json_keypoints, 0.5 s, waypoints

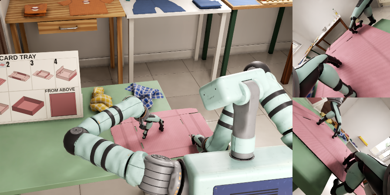R 441 4 -5, 27 3 -96, 96 10 27, 30, tips 13 10 91, 13 68 91, 5 37 63. L 550 164 14, 2 -2 -100, -42 91 -2, 78, tips 12 6 104, 17 -84 105, 4 -84 105. Base. Camera -542 397 972, 81 -15 -57, -16 -99 3
{"right": {"points": [408.4, 1.0, 110.4, 416.9, 1.9, -11.8, 464.5, 6.9, 1.6], "thumb": [12.7, 10.1, 90.7], "index": [12.9, 68.1, 90.9], "middle": [5.2, 36.7, 62.6]}, "left": {"points": [548.4, 165.8, 133.7, 529.5, 207.8, 12.6, 571.0, 119.3, 14.9], "thumb": [12.5, 6.5, 104.3], "index": [17.4, -84.2, 105.1], "middle": [3.6, -83.6, 105.2]}, "base": [0.0, 0.0, 0.000]}

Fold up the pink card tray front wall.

{"right": {"points": [420.3, 2.3, 124.1, 428.8, 3.4, 1.9, 476.3, 8.4, 15.3], "thumb": [12.4, 10.3, 90.7], "index": [12.7, 68.2, 90.9], "middle": [5.2, 36.8, 62.7]}, "left": {"points": [550.2, 164.3, 125.7, 529.6, 208.0, 5.7, 570.7, 120.1, 5.8], "thumb": [13.5, 3.5, 105.3], "index": [17.5, -84.2, 105.1], "middle": [3.6, -86.3, 106.3]}, "base": [0.2, 0.0, 0.000]}
